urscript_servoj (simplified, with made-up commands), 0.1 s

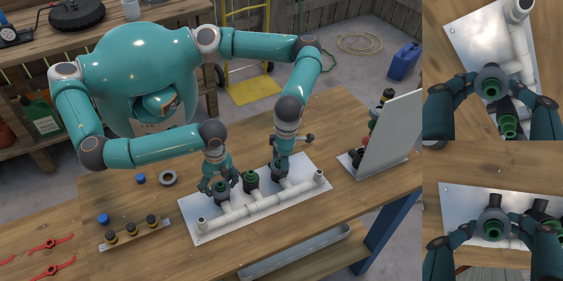R joints 105 20 -65 76 84 -97 -23, 482 89 918, 0 0 -100, -17 98 0, 50, tips 0 -33 145, 12 33 146, -12 35 146. L joints 82 76 -54 104 -88 93 24, 486 293 918, -1 -2 -100, 92 -39 0, 50, tips 0 34 145, 12 -33 146, -12 -34 146. Torso joints 433. Base. Camera 1011 -72 1725, -65 19 -73, 37 93 -9
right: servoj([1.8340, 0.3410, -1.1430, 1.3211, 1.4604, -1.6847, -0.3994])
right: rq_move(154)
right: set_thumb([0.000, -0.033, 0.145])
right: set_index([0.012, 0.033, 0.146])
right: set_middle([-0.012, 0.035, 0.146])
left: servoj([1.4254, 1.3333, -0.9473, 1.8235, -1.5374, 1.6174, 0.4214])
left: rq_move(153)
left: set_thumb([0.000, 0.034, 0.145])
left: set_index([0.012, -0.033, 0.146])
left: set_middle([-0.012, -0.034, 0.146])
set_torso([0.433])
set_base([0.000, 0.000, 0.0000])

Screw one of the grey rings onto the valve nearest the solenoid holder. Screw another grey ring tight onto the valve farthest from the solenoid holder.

right: servoj([1.8208, 0.3423, -1.1241, 1.3345, 1.4359, -1.6961, 0.1200])
right: rq_move(184)
right: set_thumb([0.000, -0.001, 0.133])
right: set_index([0.012, 0.005, 0.139])
right: set_middle([-0.012, 0.005, 0.138])
left: servoj([1.4280, 1.3334, -0.9488, 1.8344, -1.5403, 1.6149, -0.0809])
left: rq_move(183)
left: set_thumb([0.000, -0.001, 0.132])
left: set_index([0.012, -0.007, 0.139])
left: set_middle([-0.012, -0.006, 0.138])
set_base([0.000, 0.000, -0.0002])
